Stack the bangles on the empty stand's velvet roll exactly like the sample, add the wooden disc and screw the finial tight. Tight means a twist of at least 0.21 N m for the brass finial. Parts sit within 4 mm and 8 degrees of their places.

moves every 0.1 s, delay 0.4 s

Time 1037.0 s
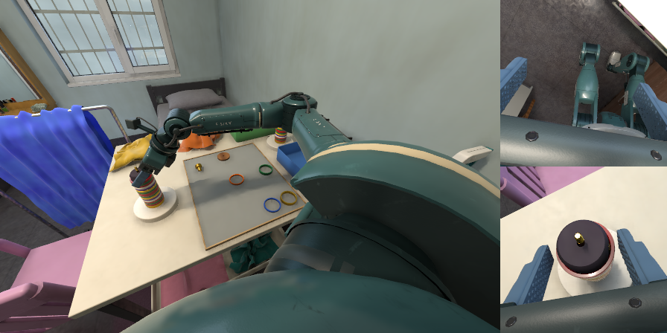C541 R419587339431571488483500599067e530545354 L402539238499600500565501576110e409487163 E450541

R526506499499481500500
R525507499499480500500
R525507499500480499500
R525507499500480500500
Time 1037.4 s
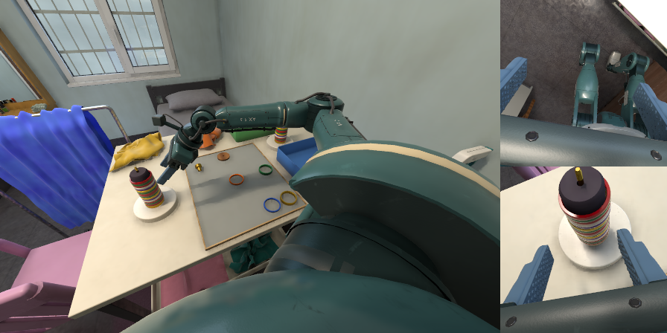C541 R434586341432571480471499596067e546545353 L402539238499600500565501576110e409487163 E450541

R526507499500480500500
R526507499500481500500
R526507499500481500500
R526507499500481499500
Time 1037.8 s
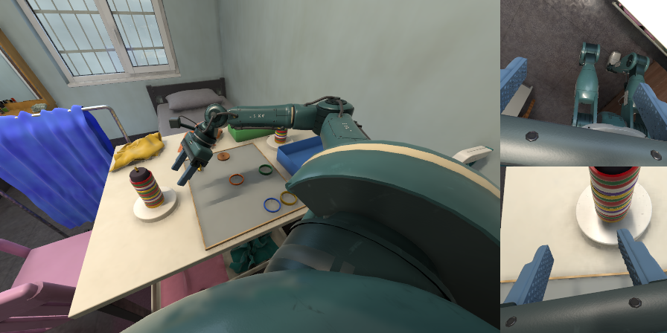C541 R444589340440571463448500585067e552547351 L402539238499600500565501576110e409487163 E450541

R527507499500480499500
R527507500500480500500e498498501
R527507500500481500500
R527506500500481500500
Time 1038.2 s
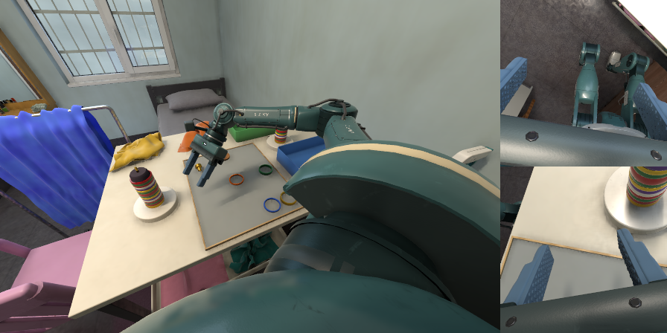C541 R456592340454571446424500565067e554548351 L402539238499600500565501576110e409487163 E450541

R527507500500480499500
R527507501500480499500
R527507501500481499500
R527507501500481500500
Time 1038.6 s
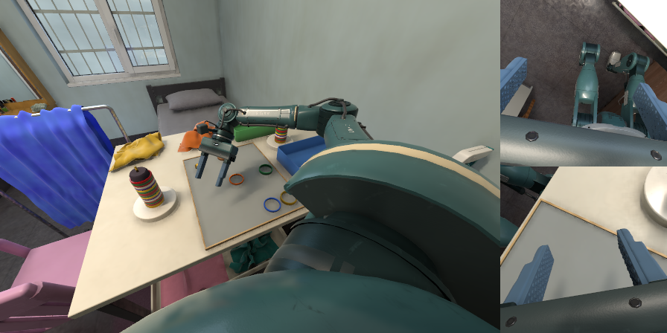C541 R468594340471571435409500541067e554547351 L402539238499600500565501576110e409487163 E450541

R527507501500481500500
R527507502500480499500
R527507502500480499500
R527507502500480500500
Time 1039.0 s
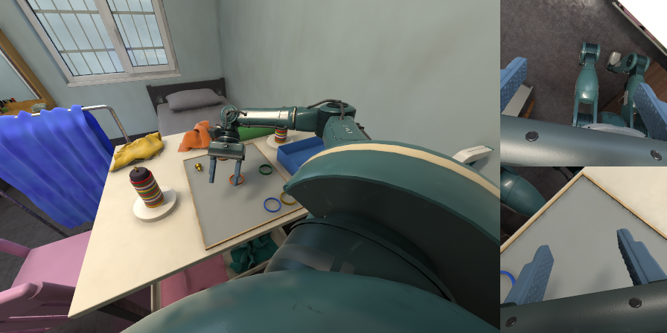C541 R479597340491571430401500514067e554548351 L402539238499600500565501576110e409486163 E450541

R528507502500481500500
R528507503500481500500
R527506503500481499500
R526506503500481499500
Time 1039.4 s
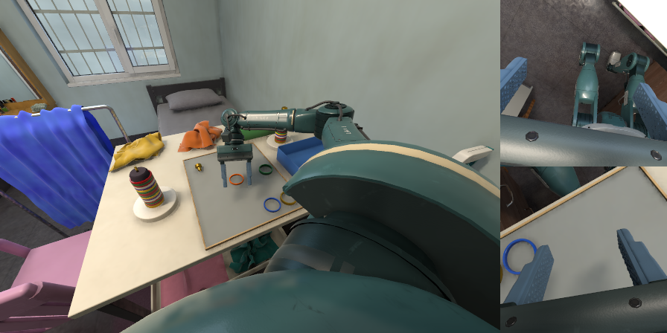C541 R491600341511571430401500485067e553549351 L402539238499600500565501576110e409486163 E450541

R527507503500480500500
R528507504500480500500
R530507504500481500500
R532508503500481500500
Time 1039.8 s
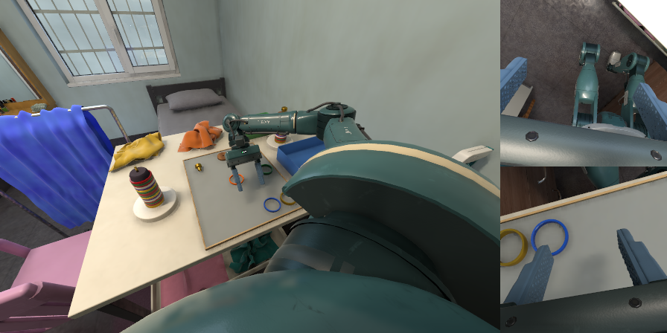C541 R502603343530571436409500458067e554550350 L402539238499600500565501576110e409486163 E450541

R534509503500481500500
R536509503500481499500
R534508503500483499500
R528507502500486500500
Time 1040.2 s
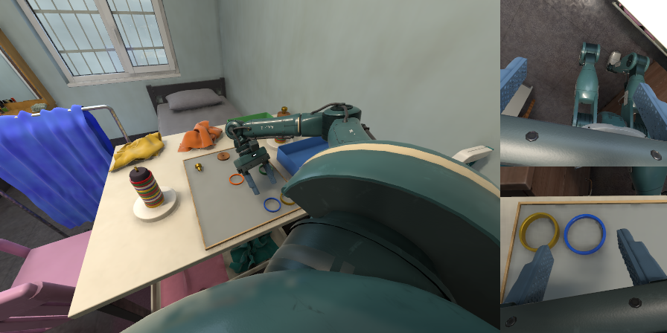C541 R513606344545571445423500437067e557550349 L402539238499600500565501576110e409486163 E450541

R518505502500490500500
R508502501
hold
hold
